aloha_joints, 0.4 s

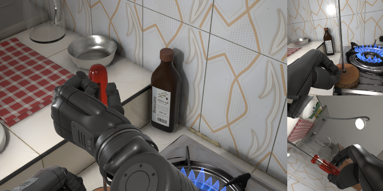R joints 85 1 -57 46 -61 33 35, 718 139 285, 88 48 -3, -48 88 -1, 17, tips 16 31 124, 24 63 126, 7 63 125, -10 43 56, -22 41 51. L joints 61 38 -65 85 14 -39 91, 690 167 31, 49 -42 -76, -87 -32 -38, 0, tips 14 -42 123, 22 -51 126, 4 -50 125, -13 -51 122, -28 -53 109. Torso joints 265. Base. Camera 387 -188 626, 63 47 -61, 60 -80 0
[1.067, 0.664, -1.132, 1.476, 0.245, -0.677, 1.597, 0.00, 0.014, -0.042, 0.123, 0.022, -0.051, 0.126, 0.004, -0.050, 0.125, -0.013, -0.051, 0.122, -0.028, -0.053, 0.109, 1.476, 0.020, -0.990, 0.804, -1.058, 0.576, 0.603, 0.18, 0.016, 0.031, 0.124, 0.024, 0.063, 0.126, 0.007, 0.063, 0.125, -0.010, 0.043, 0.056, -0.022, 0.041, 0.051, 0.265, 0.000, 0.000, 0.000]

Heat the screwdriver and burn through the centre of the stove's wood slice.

[1.064, 0.661, -1.134, 1.471, 0.246, -0.676, 1.598, 0.00, 0.014, -0.044, 0.123, 0.021, -0.048, 0.125, 0.004, -0.050, 0.125, -0.013, -0.051, 0.122, -0.028, -0.053, 0.109, 1.470, 0.032, -0.998, 0.831, -1.063, 0.565, 0.619, 0.02, 0.016, 0.056, 0.114, 0.022, 0.052, 0.122, 0.006, 0.050, 0.120, -0.010, 0.043, 0.056, -0.022, 0.041, 0.051, 0.265, 0.000, 0.000, 0.000]
